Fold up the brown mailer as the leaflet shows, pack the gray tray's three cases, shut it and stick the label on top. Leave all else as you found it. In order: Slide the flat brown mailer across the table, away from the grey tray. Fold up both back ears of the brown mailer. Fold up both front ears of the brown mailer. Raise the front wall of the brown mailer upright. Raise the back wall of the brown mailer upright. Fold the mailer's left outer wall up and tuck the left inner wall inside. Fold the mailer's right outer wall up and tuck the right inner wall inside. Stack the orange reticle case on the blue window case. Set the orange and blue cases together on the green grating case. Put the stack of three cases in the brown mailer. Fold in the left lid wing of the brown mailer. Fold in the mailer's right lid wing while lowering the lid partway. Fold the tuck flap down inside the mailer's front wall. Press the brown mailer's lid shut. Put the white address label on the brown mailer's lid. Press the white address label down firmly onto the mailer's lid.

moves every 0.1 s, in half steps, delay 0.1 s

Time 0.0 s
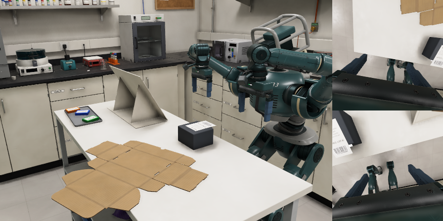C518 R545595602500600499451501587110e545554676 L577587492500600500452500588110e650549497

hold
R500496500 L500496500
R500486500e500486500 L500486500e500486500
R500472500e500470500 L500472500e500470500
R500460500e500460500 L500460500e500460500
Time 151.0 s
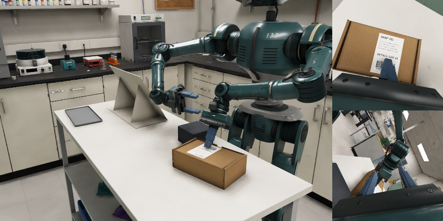C518 R532585528576499435486402484059e496547628 L536617495465586463427500568000e609554465

L501488502
L498486501502500499500
hold
L500502500
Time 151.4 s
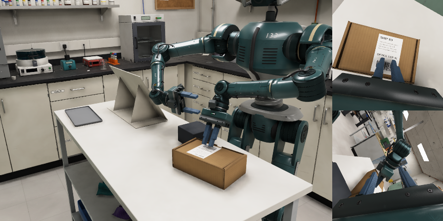C518 R531586528576499435485402484059e496547628 L536615496466587464427500569024e609553465

L499508498
L500516500
L500522500
L500516500
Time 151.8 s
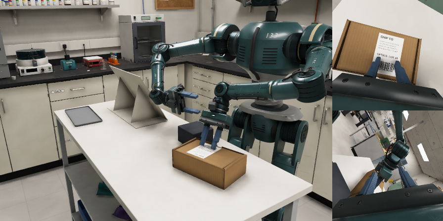C518 R531585528576499435486402484059e496547628 L536617496465586464427500569039e609554465

hold
hold
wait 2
L499514498
L492500490
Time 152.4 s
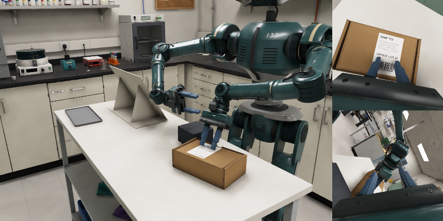C518 R532585528576499435486402484059e496547628 L536617496465586463427499569039e610554465

L482488481
L469488469
L468496467
L479512478
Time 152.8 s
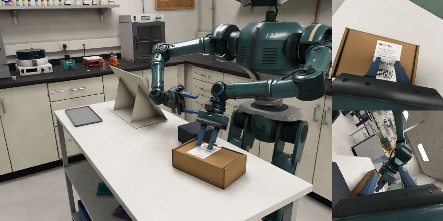C518 R531586528576499435485402484059e496547628 L532616491466587464427500569040e609553465

L493520492
L500516500
hold
hold
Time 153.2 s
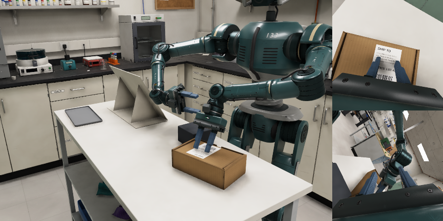C518 R532585528576499435486402484059e496547628 L530617489465586463427499569040e609553465

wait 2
L502514499
L495500491
L484488480
L471488468
L468496467
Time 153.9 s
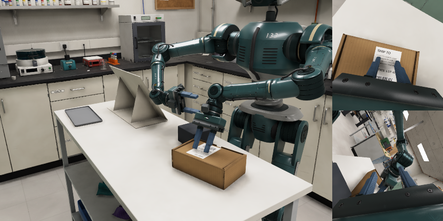C518 R531586528576499435485402484059e496547628 L528616487466587464427500569040e608552465

L479512478
L493522492
L500518500
L504510500499500498504
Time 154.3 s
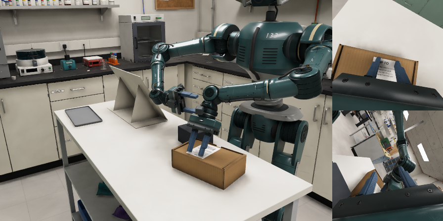C518 R531585528576499435486402484059e496547628 L523617482465586464427500569039e607552466

L513480500
L525444499501500497509
L537424497
L552428495500500500507
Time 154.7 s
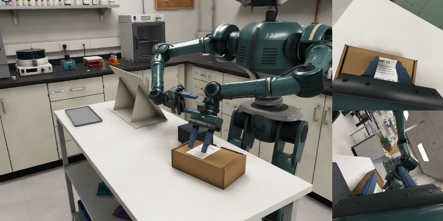C518 R531586528576499435485402484059e496547628 L526611482466587464427500569049e609549464

L562438494
L566442494500500500507e555474471
L568446494e558480474
L571446495500498500507
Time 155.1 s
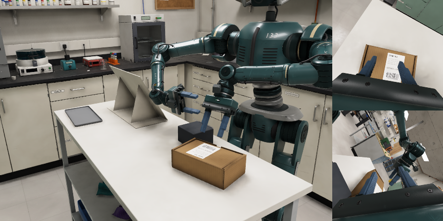C518 R531586528576499435485402484059e496547628 L539596481465586464428500569063e620541457

L571446495
L564450495
L539470496
hold
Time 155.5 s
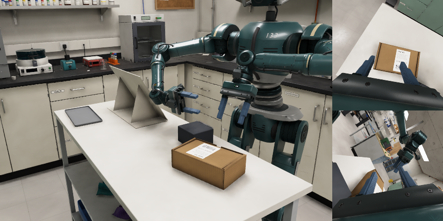C518 R531586528576499435485402484059e496547628 L554585480465586464427500569070e633536453

L500500500
hold
hold
hold
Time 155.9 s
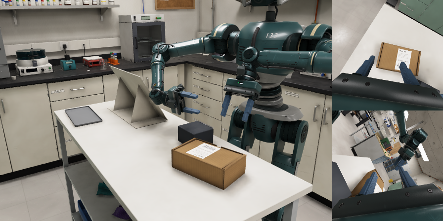C518 R531586528576499435485402484059e496547628 L556584479465586463427500569070e634535453

hold
hold
hold
hold
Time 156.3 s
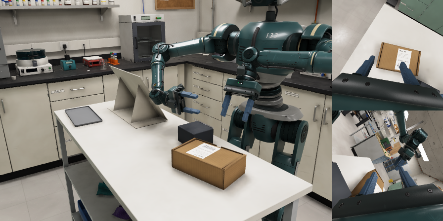C518 R531586528576499435485402484059e496547628 L556584479465586463427500569070e634535453

hold
hold
hold
hold
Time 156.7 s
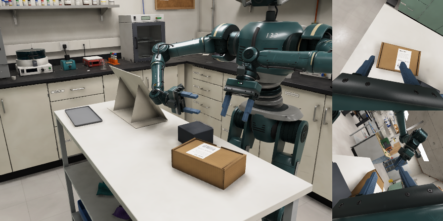C518 R531586528576499435485402484059e496547628 L556584479465586463427500569070e634535453

done
